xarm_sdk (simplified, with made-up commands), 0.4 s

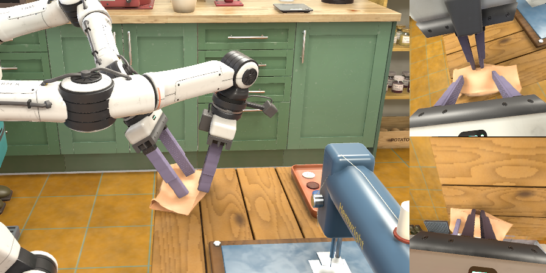R 573 -178 815, -24 7 -97, -26 -97 0, 14. L 532 -161 818, 51 -17 -84, -31 -95 0, 85. Camera 389 -1086 1325, 18 90 -40, 98 -20 0
right.set_servo_cartesian([572.7, -178.0, 815.3, -179.8, 14.4, -15.1])
right.set_gripper_position(94)
left.set_servo_cartesian([532.0, -160.6, 817.9, 180.0, -32.8, -18.2])
left.set_gripper_position(567)

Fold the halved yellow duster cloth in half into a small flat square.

right.set_servo_cartesian([572.7, -178.0, 812.3, -180.0, 14.6, -15.1])
right.set_gripper_position(95)
left.set_servo_cartesian([528.4, -158.1, 813.1, 179.7, -31.8, -18.5])
